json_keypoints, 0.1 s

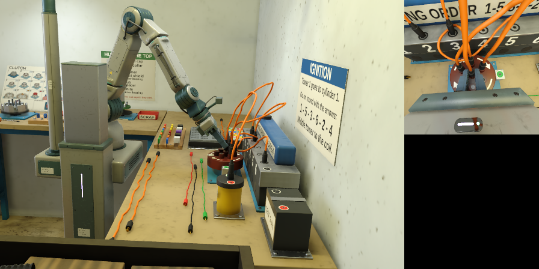R -75 -499 121, 5 -65 -76, -100 -9 1, 14. Base. Camera -1422 -523 512, 96 8 -26, 9 -99 4
{"arm": {"points": [-81.1, -421.3, 212.2, -57.8, -497.3, 120.7, -92.1, -500.3, 120.9]}, "base": [0.0, 0.0, 0.000]}

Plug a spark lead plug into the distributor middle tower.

{"arm": {"points": [-81.1, -422.1, 209.7, -65.0, -498.0, 117.7, -84.9, -499.8, 117.8]}}
